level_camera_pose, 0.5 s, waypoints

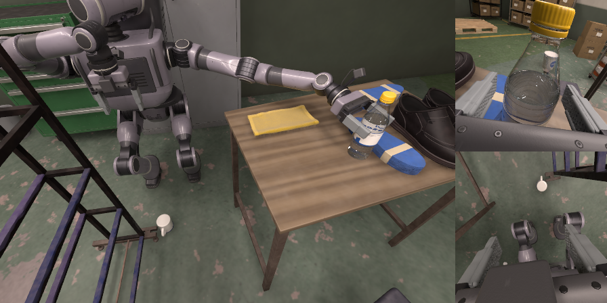R -348 366 578, 0 100 0, -99 0 -13, 94. L 398 399 475, 49 19 -85, -86 -1 -50, 94. Camera 1238, -4 71 70, 100 5 0
R413592394500600500401500487094 L600600369549519415414499450094

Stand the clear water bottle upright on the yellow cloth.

L600600369549519415414499450057
